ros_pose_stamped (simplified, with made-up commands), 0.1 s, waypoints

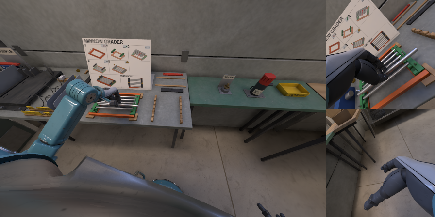R 212 -399 783, 84 22 -49, 0 -91 -42, 96, tips 15 -12 123, 21 106 124, 4 106 125. L 420 382 924, 6 1 -100, -97 -25 -6, 5, tips 15 -36 124, 24 -56 126, 6 -56 124. Base. Head 18 52. Camera 134 24 1370, 58 19 -79, 32 -95 0
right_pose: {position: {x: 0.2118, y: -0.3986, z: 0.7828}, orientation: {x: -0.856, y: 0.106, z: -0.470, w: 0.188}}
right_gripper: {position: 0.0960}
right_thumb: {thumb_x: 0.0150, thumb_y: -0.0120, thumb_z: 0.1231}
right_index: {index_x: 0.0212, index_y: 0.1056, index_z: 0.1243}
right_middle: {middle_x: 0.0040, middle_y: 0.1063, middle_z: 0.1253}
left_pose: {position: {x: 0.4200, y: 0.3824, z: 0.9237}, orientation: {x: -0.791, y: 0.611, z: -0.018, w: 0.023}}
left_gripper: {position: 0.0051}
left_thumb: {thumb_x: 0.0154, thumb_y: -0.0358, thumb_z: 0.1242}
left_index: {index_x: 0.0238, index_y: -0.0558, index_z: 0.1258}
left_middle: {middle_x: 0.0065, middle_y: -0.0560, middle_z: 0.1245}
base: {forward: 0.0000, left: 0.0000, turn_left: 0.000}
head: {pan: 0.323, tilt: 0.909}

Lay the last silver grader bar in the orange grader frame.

right_pose: {position: {x: 0.2123, y: -0.3987, z: 0.7829}, orientation: {x: -0.856, y: 0.106, z: -0.470, w: 0.188}}
left_pose: {position: {x: 0.4006, y: 0.4098, z: 0.9147}, orientation: {x: -0.791, y: 0.612, z: -0.003, w: 0.007}}
left_gripper: {position: 0.0000}
left_thumb: {thumb_x: 0.0178, thumb_y: -0.0501, thumb_z: 0.1191}
left_index: {index_x: 0.0221, index_y: -0.0477, index_z: 0.1229}
left_middle: {middle_x: 0.0059, middle_y: -0.0496, middle_z: 0.1212}
base: {forward: -0.0002, left: -0.0005, turn_left: 0.000}
head: {pan: 0.321, tilt: 0.909}
